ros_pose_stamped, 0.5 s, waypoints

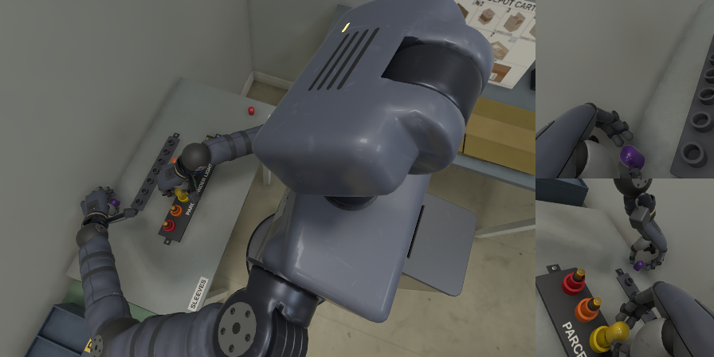R 465 45 940, 0 0 -100, 82 58 0, 20, tips 15 31 123, 23 66 125, 6 65 125, -10 43 56, -22 41 51. L 668 169 888, 21 -15 -97, -79 56 -25, 36, tips 15 -22 124, 24 -72 125, 6 -72 125, -10 -40 66, -22 -39 60. Base. Camera 96 153 1777, 14 -31 -94, -90 -44 0
right_pose: {position: {x: 0.4654, y: 0.0447, z: 0.9402}, orientation: {x: -0.461, y: -0.887, z: -0.001, w: 0.001}}
right_gripper: {position: 0.0196}
right_thumb: {thumb_x: 0.0155, thumb_y: 0.0311, thumb_z: 0.1234}
right_index: {index_x: 0.0233, index_y: 0.0661, index_z: 0.1250}
right_middle: {middle_x: 0.0060, middle_y: 0.0652, middle_z: 0.1248}
right_ring: {ring_x: -0.0105, ring_y: 0.0428, ring_z: 0.0562}
right_little: {little_x: -0.0221, little_y: 0.0415, little_z: 0.0507}
left_pose: {position: {x: 0.6679, y: 0.1688, z: 0.8880}, orientation: {x: -0.457, y: 0.880, z: -0.114, w: 0.059}}
left_gripper: {position: 0.0357}
left_thumb: {thumb_x: 0.0146, thumb_y: -0.0216, thumb_z: 0.1238}
left_index: {index_x: 0.0242, index_y: -0.0722, index_z: 0.1252}
left_middle: {middle_x: 0.0057, middle_y: -0.0724, middle_z: 0.1249}
left_ring: {ring_x: -0.0100, ring_y: -0.0403, ring_z: 0.0659}
left_little: {little_x: -0.0217, little_y: -0.0390, little_z: 0.0596}
base: {forward: 0.0000, left: 0.0000, turn_left: 0.000}

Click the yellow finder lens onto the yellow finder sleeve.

right_pose: {position: {x: 0.4656, y: 0.0451, z: 0.9320}, orientation: {x: -0.461, y: -0.887, z: -0.001, w: 0.001}}
right_gripper: {position: 0.0047}
right_thumb: {thumb_x: 0.0175, thumb_y: 0.0421, thumb_z: 0.1204}
right_index: {index_x: 0.0224, index_y: 0.0603, index_z: 0.1236}
right_middle: {middle_x: 0.0060, middle_y: 0.0611, middle_z: 0.1230}
right_ring: {ring_x: -0.0101, ring_y: 0.0425, ring_z: 0.0561}
right_little: {little_x: -0.0214, little_y: 0.0415, little_z: 0.0515}
left_pose: {position: {x: 0.6682, y: 0.1691, z: 0.8811}, orientation: {x: -0.457, y: 0.880, z: -0.115, w: 0.060}}
left_gripper: {position: 0.0355}
left_thumb: {thumb_x: 0.0147, thumb_y: -0.0217, thumb_z: 0.1238}
left_middle: {middle_x: 0.0057, middle_y: -0.0718, middle_z: 0.1249}
left_ring: {ring_x: -0.0101, ring_y: -0.0404, ring_z: 0.0658}
left_little: {little_x: -0.0209, little_y: -0.0398, little_z: 0.0591}
